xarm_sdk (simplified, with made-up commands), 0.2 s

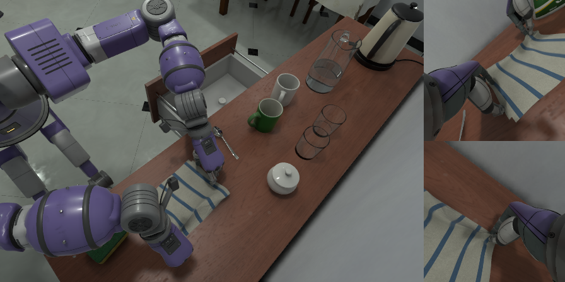R 625 151 866, -23 3 -97, 97 2 -23, 0, tips 15 36 125, 17 50 125, 6 45 63, -10 43 55. L 535 344 856, 3 -1 -100, -98 17 -3, 40, tips 15 -8 124, 15 -83 125, 6 -43 74, -10 -40 66. Camera 728 101 1545, -32 41 -85, 70 71 8
right.set_servo_cartesian([624.7, 151.0, 865.6, -166.4, -2.1, 90.6])
right.set_gripper_position(0)
right.move_thumb(14.7, 36.0, 124.6)
right.move_index(16.9, 49.9, 125.2)
right.move_middle(6.0, 45.1, 62.7)
right.move_ring(-10.1, 43.1, 55.3)
left.set_servo_cartesian([535.1, 344.0, 855.7, -178.2, -0.2, -99.9])
left.set_gripper_position(355)
left.move_thumb(15.4, -8.4, 123.9)
left.move_index(14.8, -83.5, 125.3)
left.move_middle(6.4, -43.3, 74.2)
left.move_ring(-9.9, -39.9, 65.9)

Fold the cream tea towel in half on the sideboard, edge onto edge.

right.set_servo_cartesian([625.0, 151.0, 865.3, -166.4, -2.1, 90.6])
right.move_thumb(15.6, 48.9, 120.5)
right.move_index(20.1, 35.3, 119.1)
right.move_ring(-10.1, 42.6, 55.6)
left.set_servo_cartesian([535.1, 343.9, 852.9, -178.9, -0.3, -99.9])
left.set_gripper_position(341)
left.move_thumb(14.1, -10.5, 123.9)
left.move_index(14.9, -83.4, 125.3)
left.move_middle(6.4, -42.8, 74.2)
left.move_ring(-9.9, -40.2, 65.6)
